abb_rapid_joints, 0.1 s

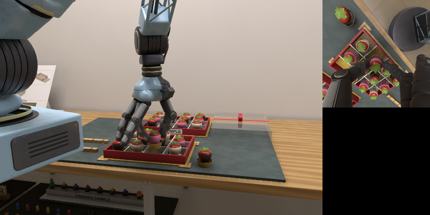R joints 68 43 69 138 -65 44 -103, 484 -79 94, 2 -1 -100, -90 44 -2, 31, tips 0 -29 176, 30 113 167, 0 26 178, -30 103 172. Torso joints 549. Camera -206 -567 353, 81 54 -21, 55 -83 -2
MoveAbsJ [67.7,42.7,68.7,137.7,-65.3,44.5,-103.4], vmax, fine, tool0;
g_MoveTo 31.4;
Set_thumb [0.0,-29.1,176.1];
Set_index [30.3,112.8,166.9];
Set_middle [0.0,25.6,178.3];
Set_ring [-30.3,103.0,171.8];
Set_torso [548.7];

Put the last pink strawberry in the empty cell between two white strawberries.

MoveAbsJ [66.1,43.5,66.9,137.5,-66.7,44.4,-102.8], vmax, fine, tool0;
g_MoveTo 16.5;
Set_thumb [0.0,-24.3,175.1];
Set_index [30.3,112.8,167.2];
Set_middle [0.0,17.9,176.3];
Set_ring [-30.3,103.1,171.7];
